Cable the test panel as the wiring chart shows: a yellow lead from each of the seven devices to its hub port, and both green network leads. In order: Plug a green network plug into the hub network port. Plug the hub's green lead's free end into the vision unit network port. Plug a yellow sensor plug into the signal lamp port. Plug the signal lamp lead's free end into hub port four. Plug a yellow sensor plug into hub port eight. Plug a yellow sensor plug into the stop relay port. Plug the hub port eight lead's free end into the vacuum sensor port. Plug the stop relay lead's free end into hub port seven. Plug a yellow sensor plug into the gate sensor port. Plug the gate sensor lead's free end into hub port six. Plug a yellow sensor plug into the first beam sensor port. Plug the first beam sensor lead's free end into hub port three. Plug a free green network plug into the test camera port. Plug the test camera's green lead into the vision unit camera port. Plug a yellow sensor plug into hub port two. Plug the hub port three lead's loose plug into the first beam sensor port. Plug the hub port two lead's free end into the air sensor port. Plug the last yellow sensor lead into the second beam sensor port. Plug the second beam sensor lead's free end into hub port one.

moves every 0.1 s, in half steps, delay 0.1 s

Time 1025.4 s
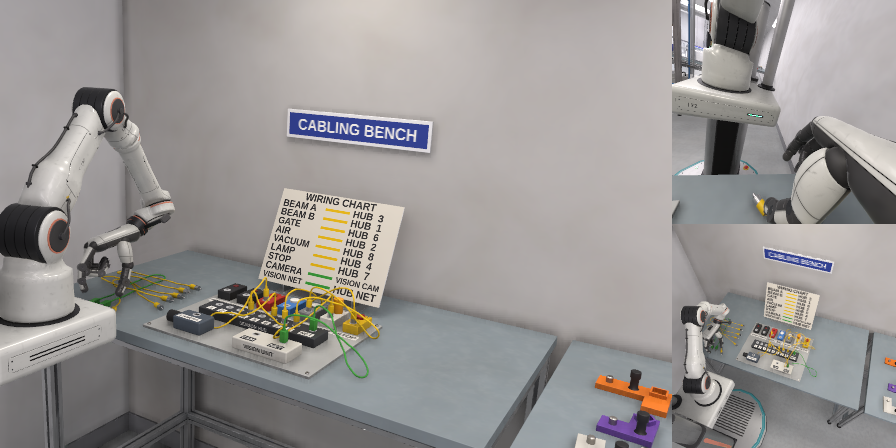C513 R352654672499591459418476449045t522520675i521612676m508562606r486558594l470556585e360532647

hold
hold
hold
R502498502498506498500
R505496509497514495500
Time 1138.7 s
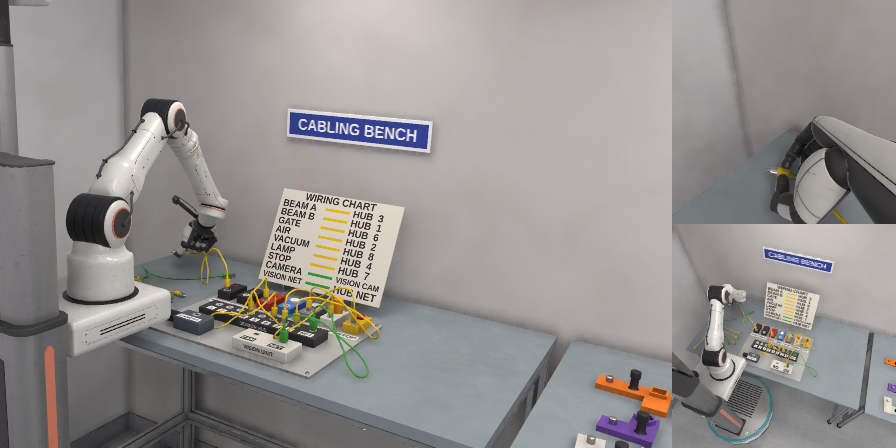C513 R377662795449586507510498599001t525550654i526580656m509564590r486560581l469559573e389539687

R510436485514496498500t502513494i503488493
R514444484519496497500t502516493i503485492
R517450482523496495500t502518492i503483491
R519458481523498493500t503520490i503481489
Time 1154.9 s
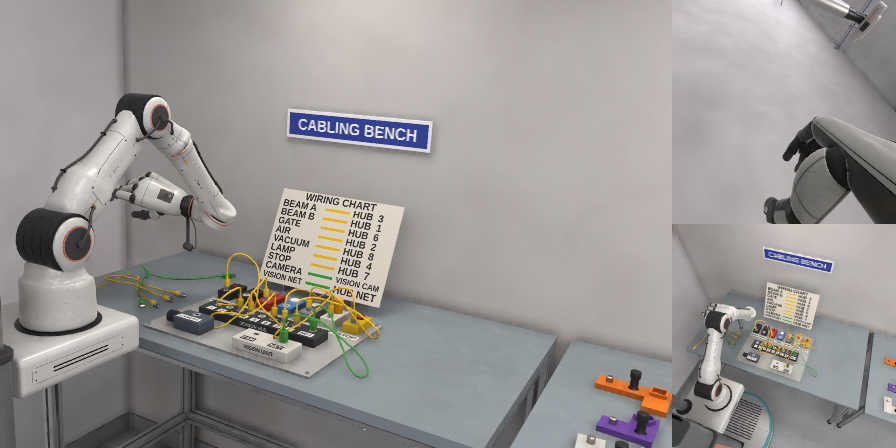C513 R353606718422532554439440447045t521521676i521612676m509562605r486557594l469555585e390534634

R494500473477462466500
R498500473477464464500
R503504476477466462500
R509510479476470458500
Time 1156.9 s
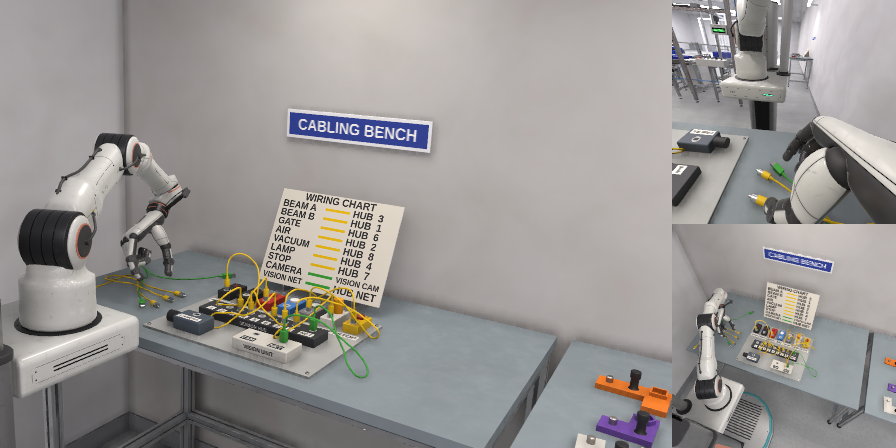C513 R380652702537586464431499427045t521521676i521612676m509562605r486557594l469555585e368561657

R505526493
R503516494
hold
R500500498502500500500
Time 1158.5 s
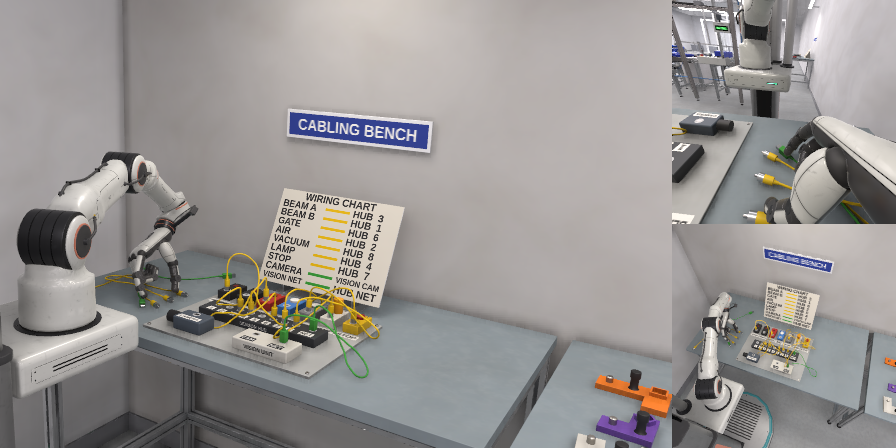C513 R384664705534587463432495427052t522521675i523627676m509562605r486557594l469555585e371573661

R515520510i497474501
Rt501499500i500491500
Rt499495500i501502500
Ri501506499
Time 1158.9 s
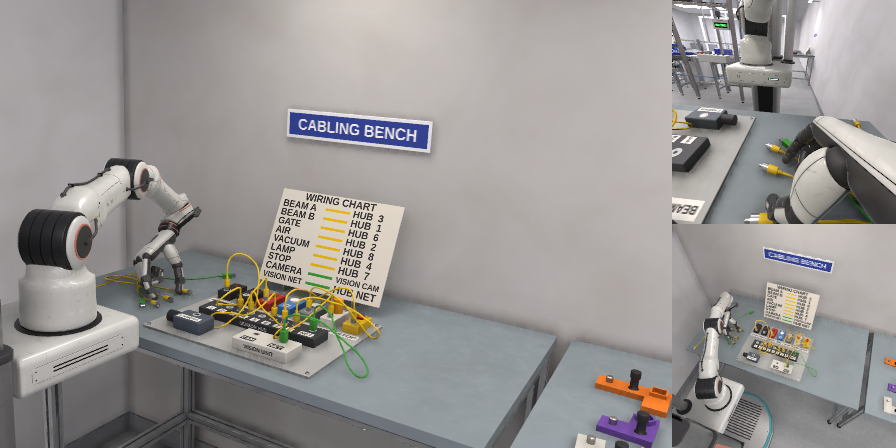C513 R387666707536586465432499427036t522526675i520606677m509562605r486557594l469555585e371576661

Rt497496499
R500498498t498498498i500499493
R501494496t500504492i501492484
R499486496t502509483i502489482
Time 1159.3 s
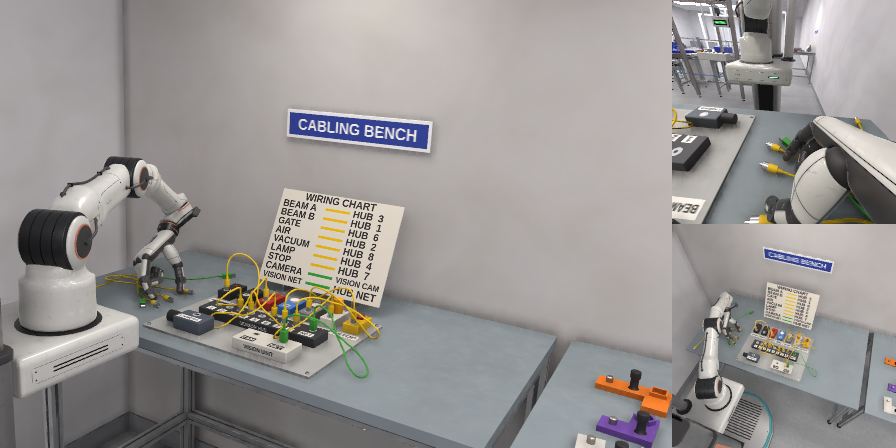C513 R387666707537586465432500427042t521522674i521610674m509562605r486557594l469555585e371575661

R499480494t502508483i502490488
R497480493t502506489i502490496
R499486492t501509496i501494499
R501494492t501509499i501495500
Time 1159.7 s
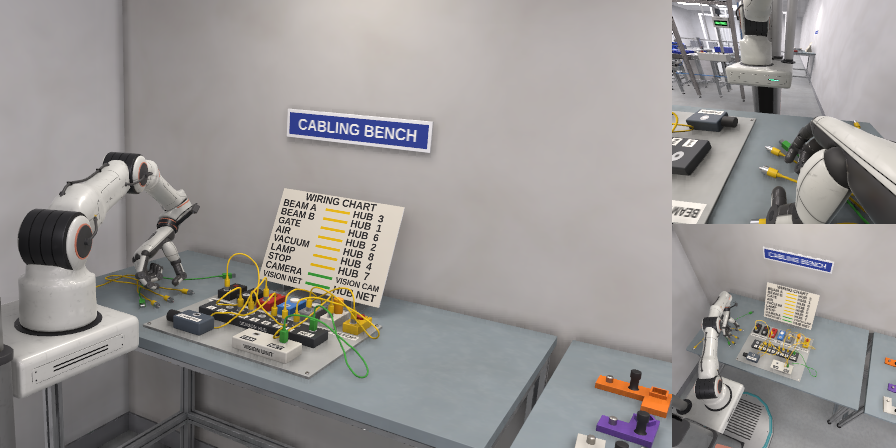C513 R387663707537586466432500427025t523532656i524596657m509562605r486557594l469555585e371572660

R501500490i500497500
R501502490t500504500
R501502492t499496499i500497499l501500499
R501502492t500496500i500499500l501500500
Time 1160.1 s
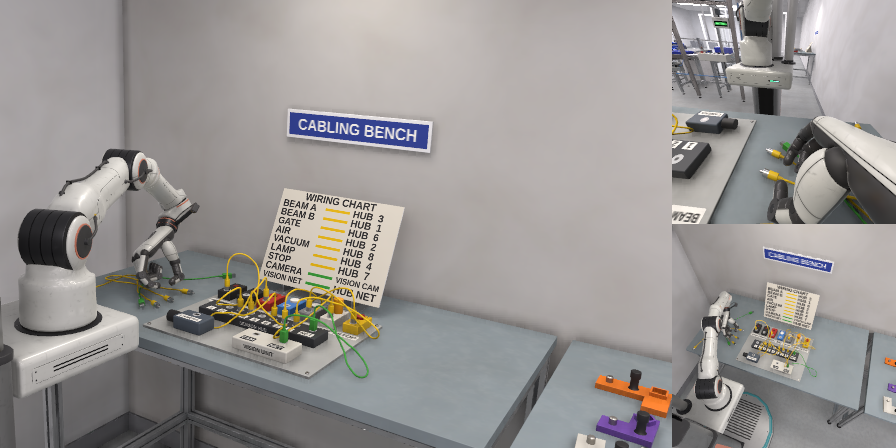C513 R387663705537586466432500427014t524541655i525591657m509562605r486557594l469555585e371570660

R501502490t500499500
R501502490t501504499i500498499m500500499r500500499l500500499
R501502492t501505500i500500499m500500501r500499500l500501500
R501502492t500503500m500500501l500501500
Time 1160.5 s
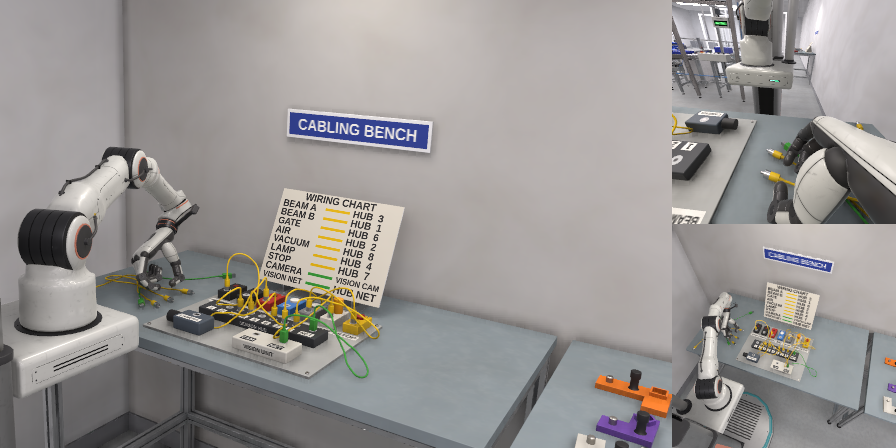C513 R387664704537586466432500427015t524540655i525591657m509562605r486557593l470555584e371569660

Rr500500501l500500501
R501500496
hold
hold
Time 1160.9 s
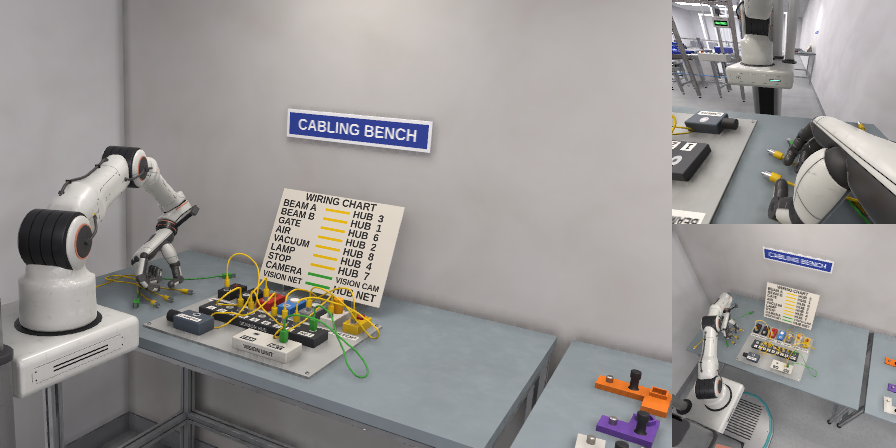C513 R387664703537586465432500427012t524543655i525591656m509561606r486557594l470556585e371568659

hold
R503504492
R508512487500502500500
R513520484498504500500
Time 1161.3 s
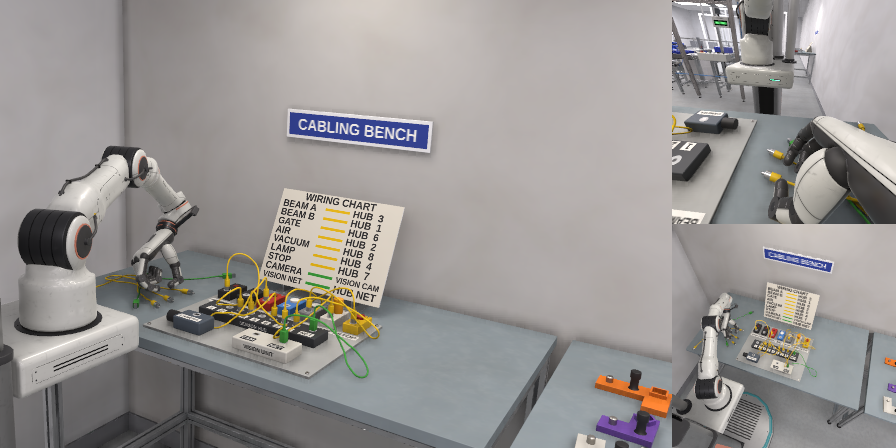C513 R387665703537586465432500427012t524543655i525591656m509561606r486557594l470555585e371568659

R514524484
R510524489500502500500
R503520494
R501514496
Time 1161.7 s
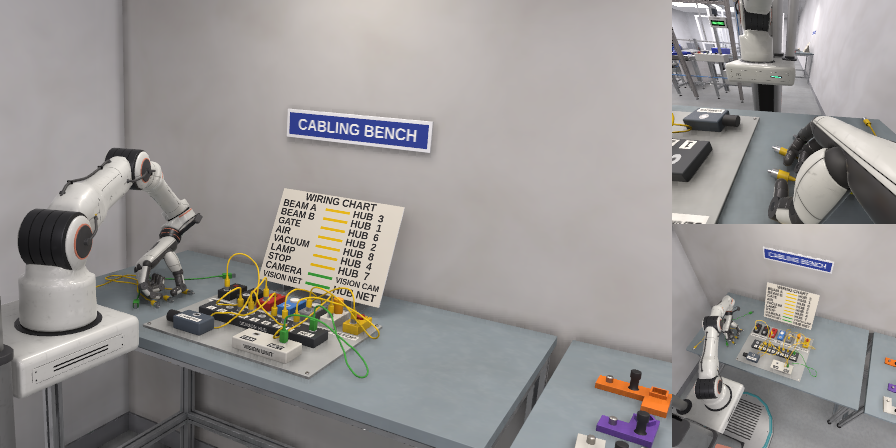C513 R390670700536586464430499428012t524543655i525591656m509561606r486557594l470555585e373570660

R503508496i500500501
R503506496
R503506496
hold
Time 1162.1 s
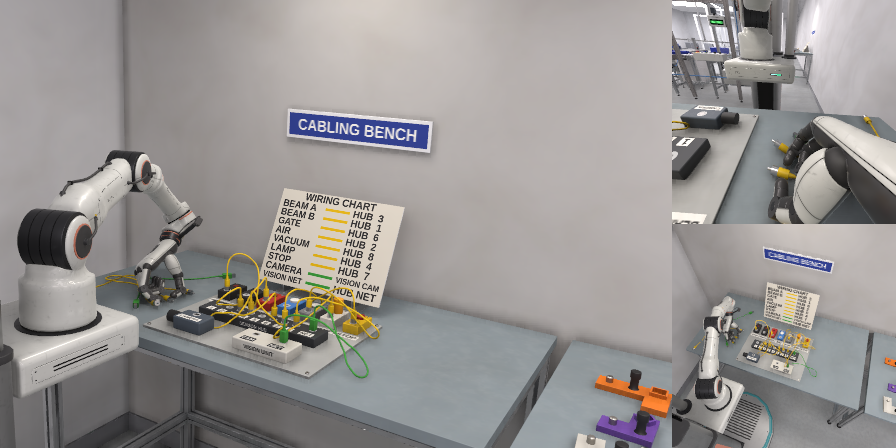C513 R389671700536586464430499429011t525543654i525591656m509561606r486557594l470555585e373571660

Ri499499501
hold
Rt500503501i500496500
Rt500504500i501495500
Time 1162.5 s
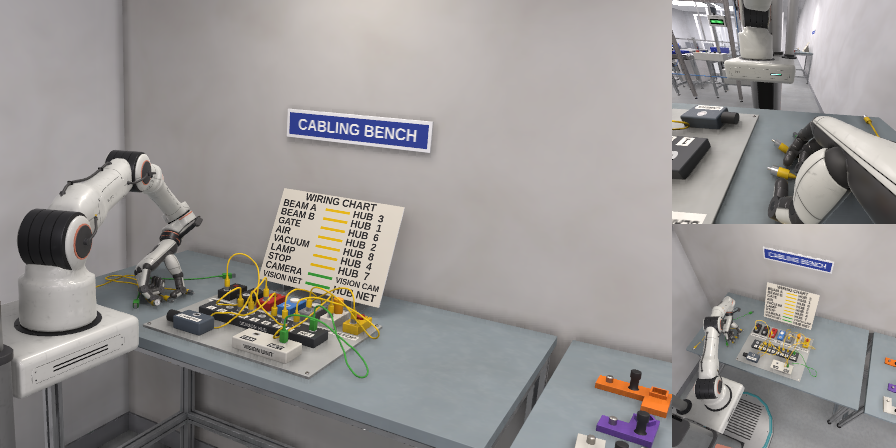C513 R389671700536586464430499428011t525543654i525590657m509561606r486557594l470555585e373571660

hold
Rt499503500i500495500
Ri500496501
Rt499502501i500496501
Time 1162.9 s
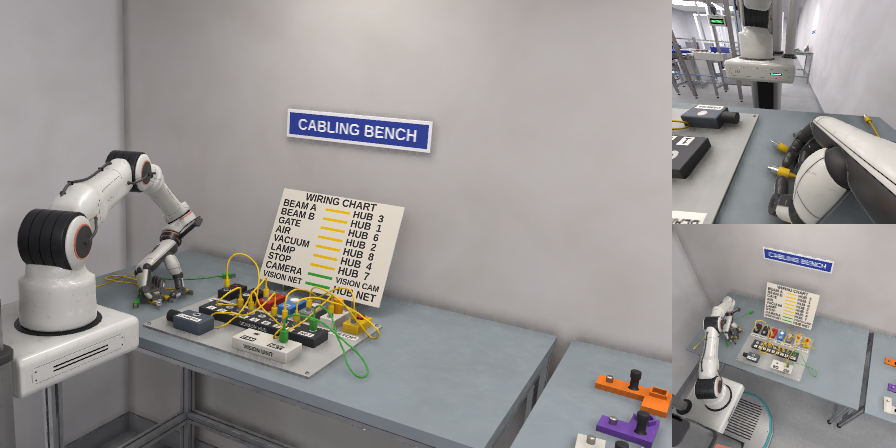C513 R390672700536586464430499428005t526547654i526585656m509561606r486557594l470555585e373571660

Rt499503501i501495501
Rt499500500i500499499
Rt499503499i500497498m500500498r500500498l501500498
Rt500506498i501494497m500499495r500500496l501500496
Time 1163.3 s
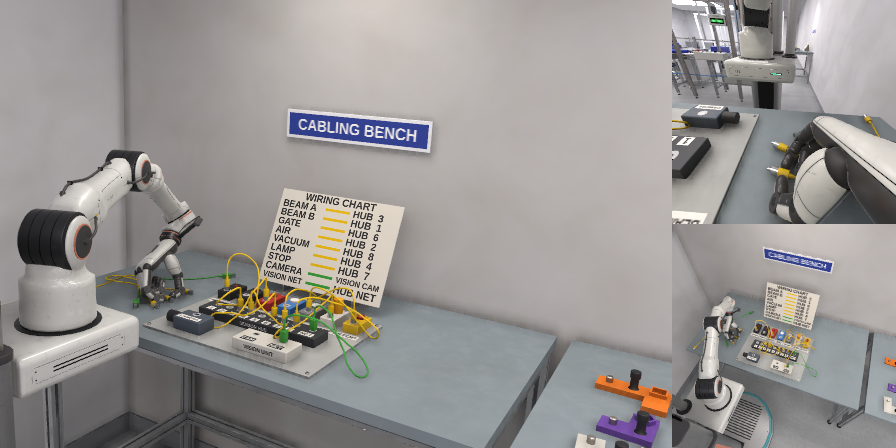C513 R390672700537586464430500428002t525548655i526581657m509561606r486557594l470555585e373570660

Rr500500496
Rm500500495r500500496l501501496
Rm500500495r500500496l501501496
Rr500500496
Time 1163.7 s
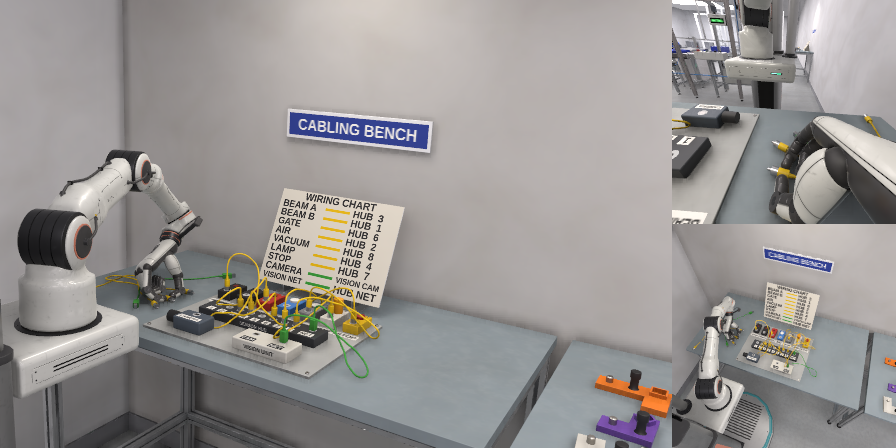C513 R390672700537586464430500428000t526549654i526580656m509561600r486557590l470556581e373570660

Rm500500496r500501496l500501497
Rm500500496r500501496l500501497
hold
R501498494m500501496r499501496l500501497
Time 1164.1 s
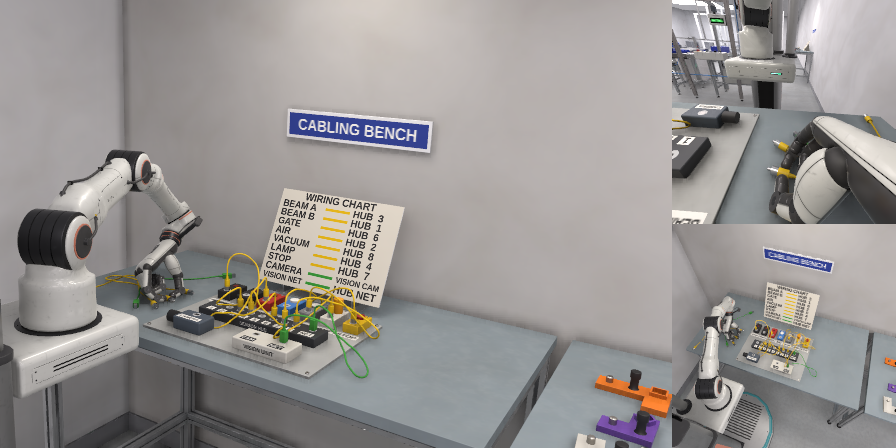C513 R390672700537586464430500428001t526549654i526580656m509561595r487557585l470557576e373570660

R499490494
R495478495500502500500
R487468494500506500500t500504498i500496498m500502498r500502498l500501498
R471466488500514500500t500502499i500498499m500502500r500502499l500501500
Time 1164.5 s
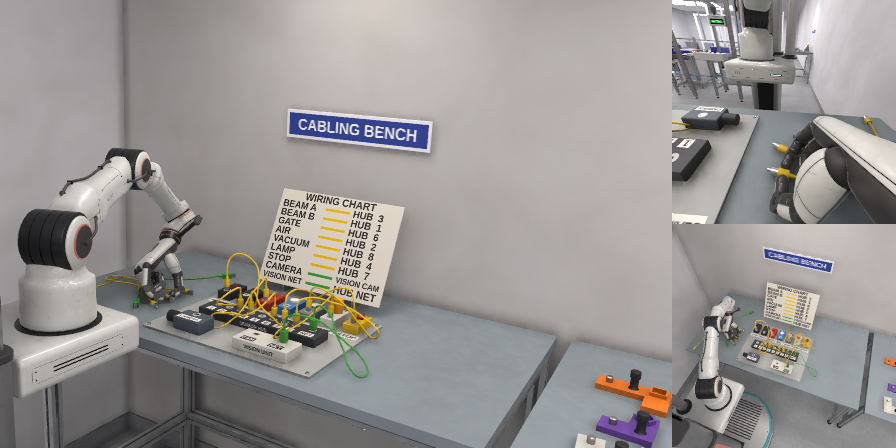C513 R389670700537586464430500429001t525549654i526580656m509562591r486558581l469559573e373569659

R454468481500522500500i500497499m500501502r500502501l501500501
R431476474500530500500m500499503r500500503l501499503
R414486469500538500500t500504499
R400492465502546502500i501496498r499500500l500499500
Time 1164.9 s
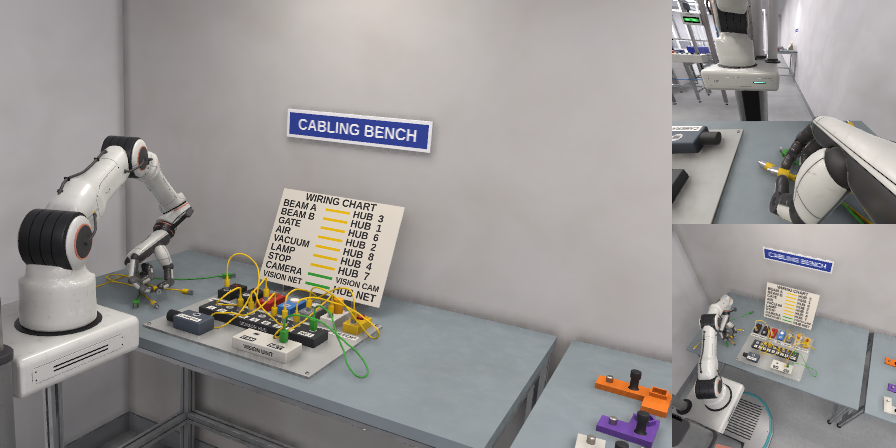C513 R379664696531586459420501440002t525548654i526581657m509563592r486560582l469559574e371560657

R396496462502548502500t500505498i501495497m500501498r499501498l500500499
R397496461502548502500i501494497l500501498
R397498461501548504500t501506498m500501497r500501498
R404500464501546504500r500501498
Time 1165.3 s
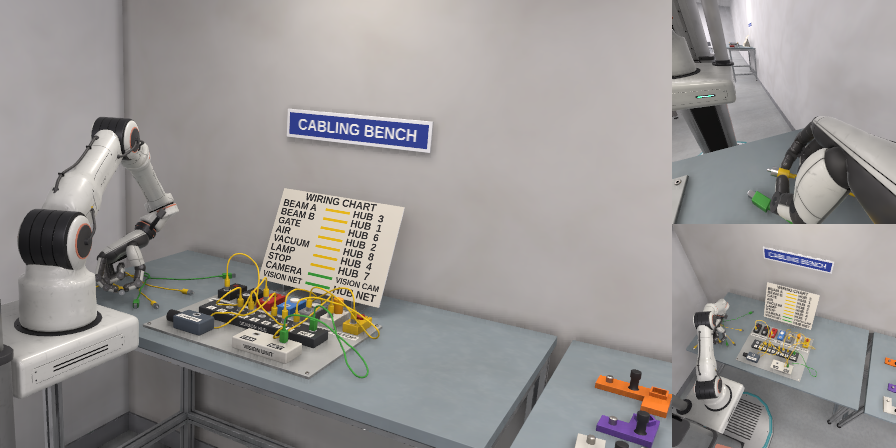C513 R356663689517586452405502470002t524549654i526581656m509563591r485560581l469559574e368548651

R420506470502540502500l500500499
R437514477502530502500
R452518481501522504500
R473522488501514504500
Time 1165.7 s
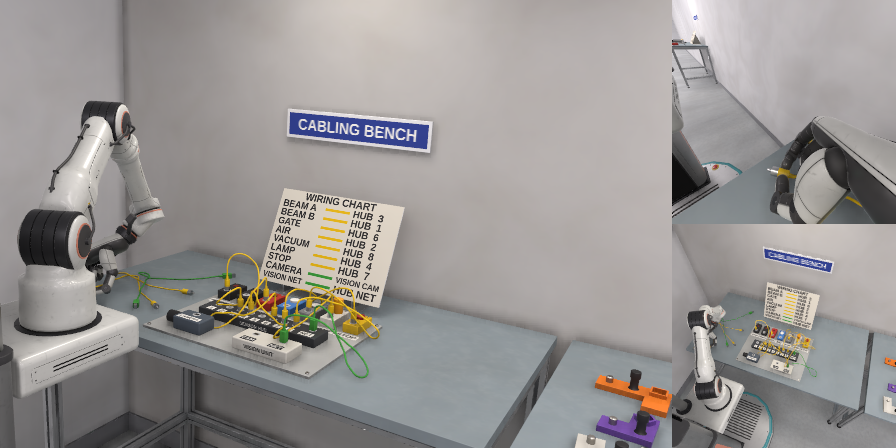C513 R337665683503587450400502497001t525549654i526580657m509564589r486561580l468559573e365540645

R487524492502508502500
R497522495t500504498i501495498
R499516496t500502499i500497499l501500500
R500508498m500500502r500500502l501499502
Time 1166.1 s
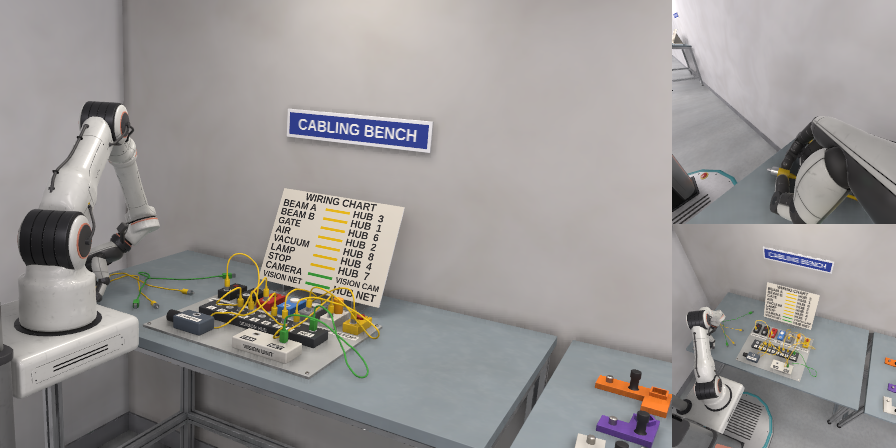C513 R333670681498587450400500504002t525549654i526581657m509564589r486561580l468559572e364541646

R500504498m500499504r500499503
Rm500499504r500499503l501499503
Rm500499503r500499502
hold
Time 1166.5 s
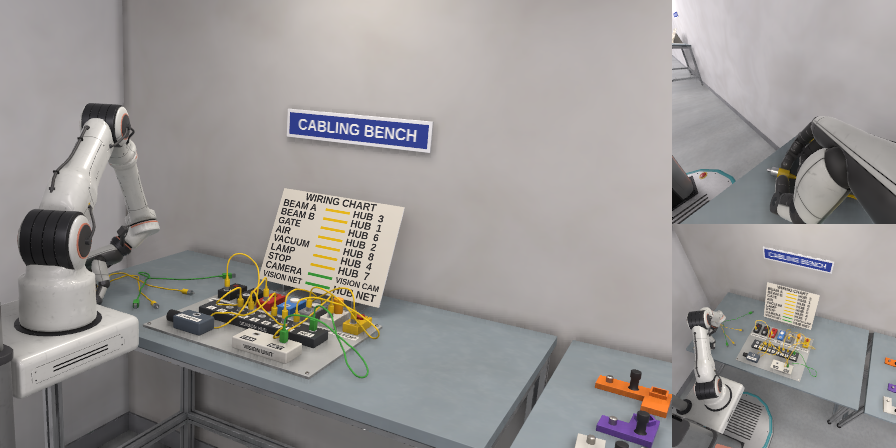C513 R333671681498587450400500504002t524549654i526581657m509563593r486560582l469558575e364541647

hold
Rt500501499i500498499
Rt500501500i500499500
Rt500499500i500501500
Rt500498500i500502500
Rt500497500i500503500
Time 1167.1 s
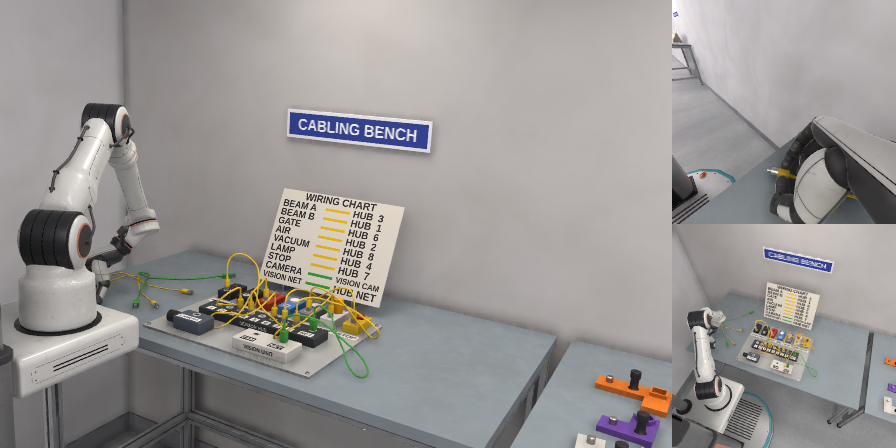C513 R333671681498587451400500504003t524548655i526582657m509562594r486559583l469558576e364541647

Rt500497500m500500499
Rt500494500i499508500m500500503r500499503l500499502
Rt500497500i499507499m500499507r500497504l501498505
Rm500500508r500497505l501498506
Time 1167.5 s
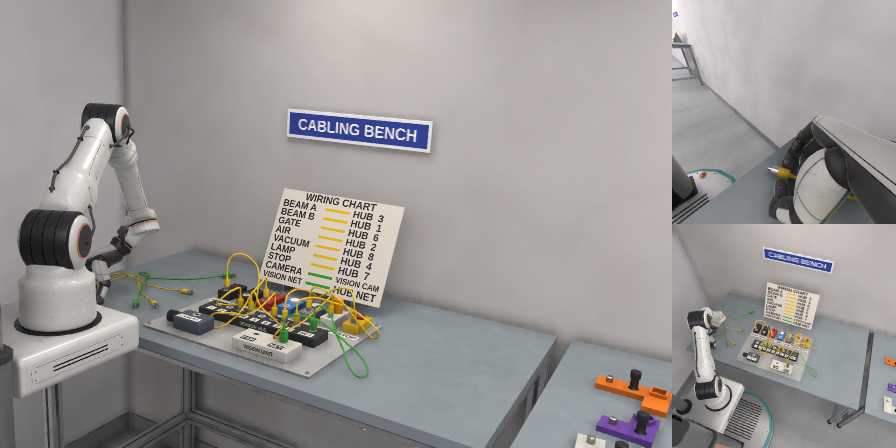C513 R333671681498587451400500504011t524543654i525588657m509562595r486558585l469557577e364541647

Rm500500507r500498504l501499506
Rm500500503r500500503l500500503
Rm500500503r500500503l500500502
hold
Rr500501502l501500501
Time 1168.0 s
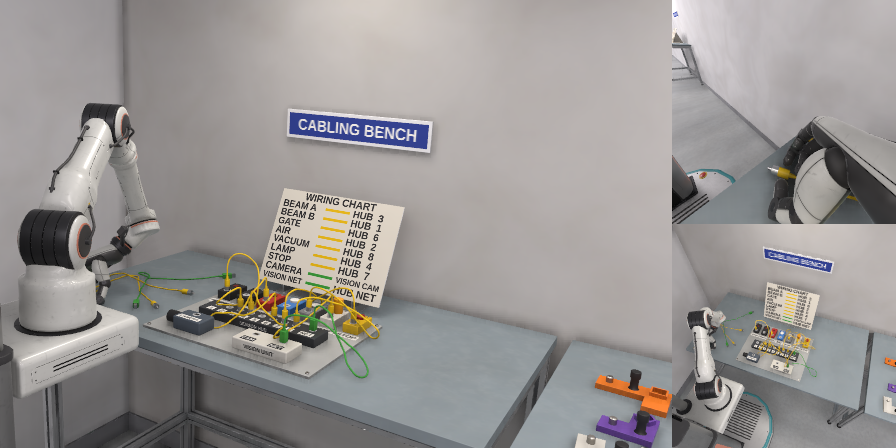C513 R333671681498587451400500504013t524542655i525591656m509561604r486556591l469556584e364541647

Rr500501502
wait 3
R500492498
R500480498
R503462496
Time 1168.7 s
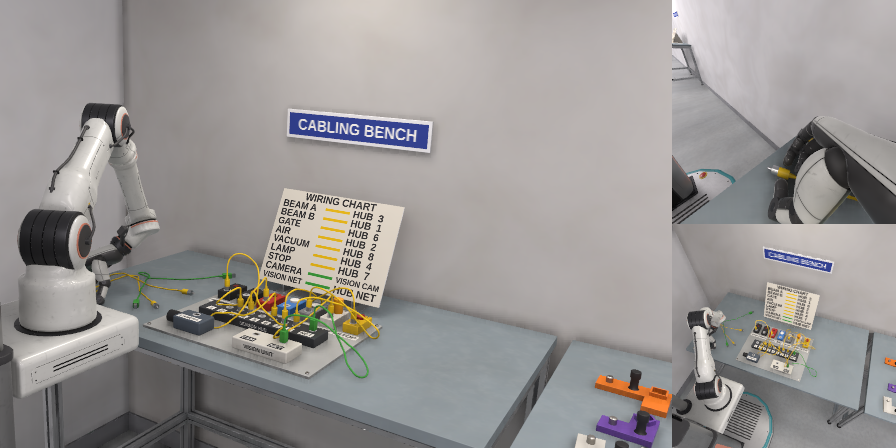C513 R333671681498587451400500504013t524542655i525591656m509562605r486557594l470556584e364541646

R503440496
R511426492
R529426482
R553432467
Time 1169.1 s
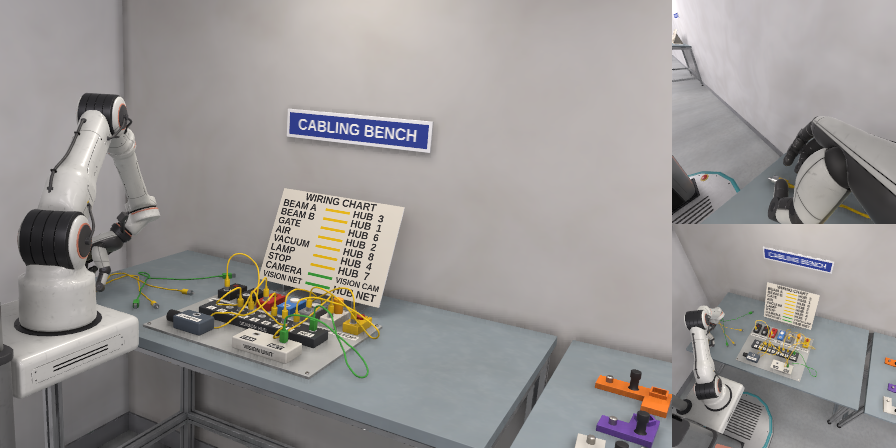C513 R334660681498587451400500504013t524542655i525591656m509562605r486557594l470556584e364534641

R575442455
R591450445
R598454442
R595456443
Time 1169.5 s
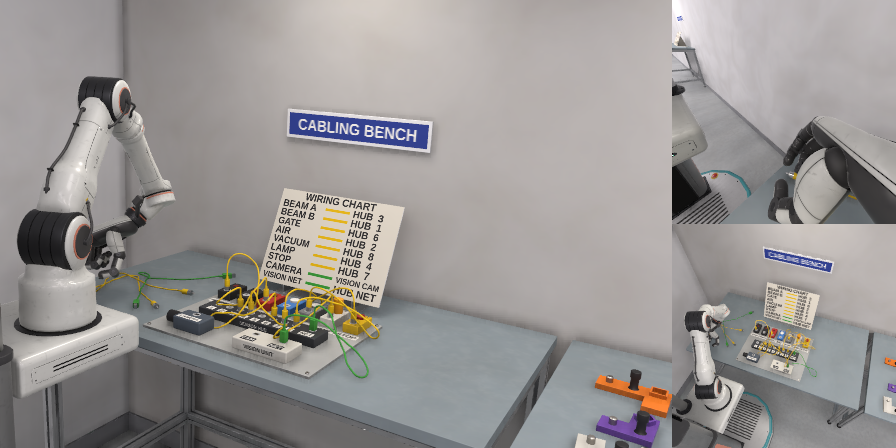C513 R348647672498588452400500505013t524542655i525591656m509562605r486557594l470556584e370524630

R591460445
R578466453
R556476464
R533486479
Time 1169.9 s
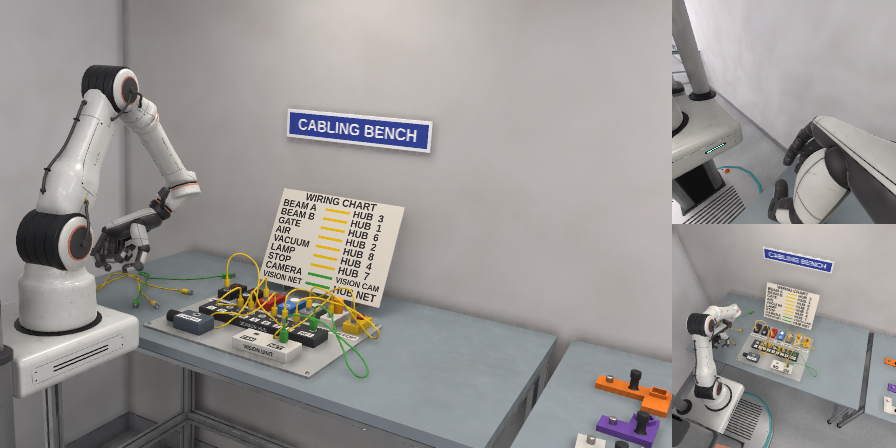C513 R367638661497588452400499505013t524542655i525591656m509562605r486557594l470556584e377518620

R514494490
hold
hold
hold
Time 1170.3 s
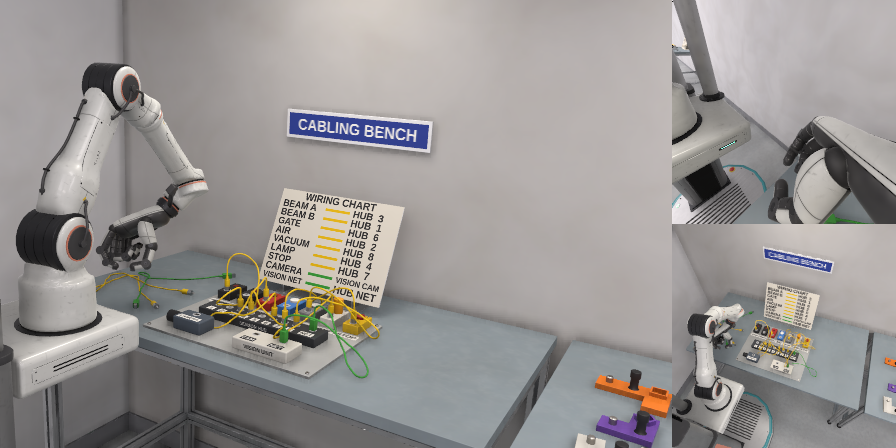C513 R371636658498587451400500505013t524542655i525591656m509562605r486557594l470556584e378518618

R502486498
R502474498
R500470498
R499474496
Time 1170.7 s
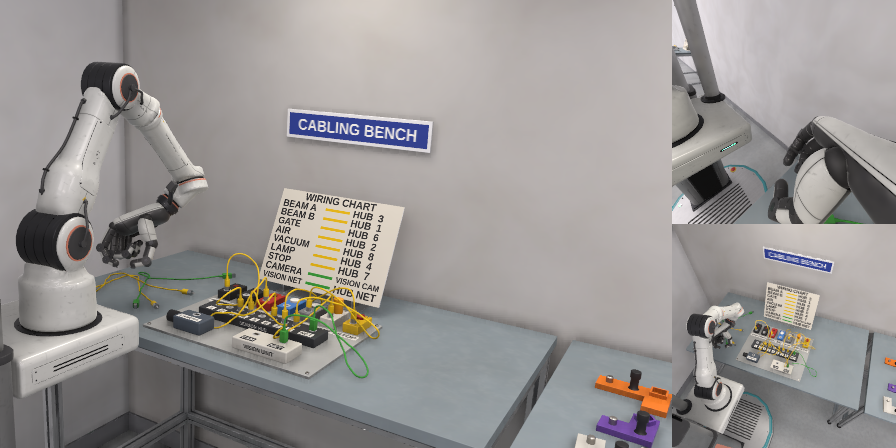C513 R372634658498587451400500504013t524542655i525591656m509562605r486557594l470556584e377517617

R500482498
hold
hold
hold
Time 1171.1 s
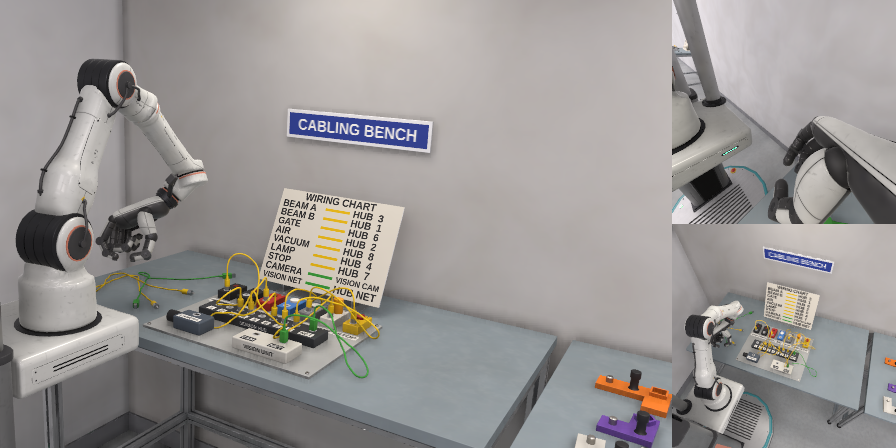C513 R371630658498587451400500504013t524542655i525591656m509562605r486557594l470556584e377516615

B503503500
B512511500
B524521500
B534529500
